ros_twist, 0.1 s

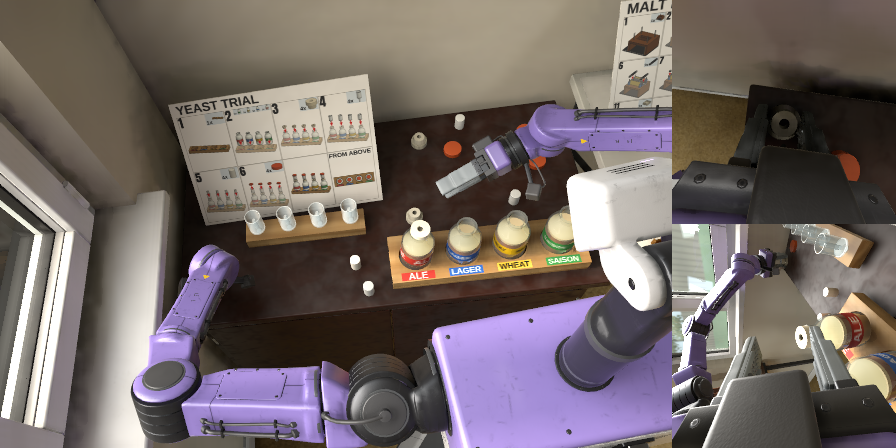R 462 47 221, -15 92 -35, 37 -27 -89, 55. L 414 608 19, 7 48 -87, 99 -13 1, 35. Base. Camera -92 247 1193, 47 2 -88, -17 -98 -11

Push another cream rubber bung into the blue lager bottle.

right_twist: {linear: {x: 0.061, y: -0.071, z: 0.014}, angular: {x: 0.81, y: 0.52, z: -0.43}}
right_gripper: {position: 0.055}
left_twist: {linear: {x: 0.001, y: 0.001, z: 0.010}, angular: {x: 0.00, y: 0.00, z: 0.00}}
left_gripper: {position: 0.025}
cmd_vel: {linear: {x: 0.000, y: 0.000}, angular: {z: 0.00}}
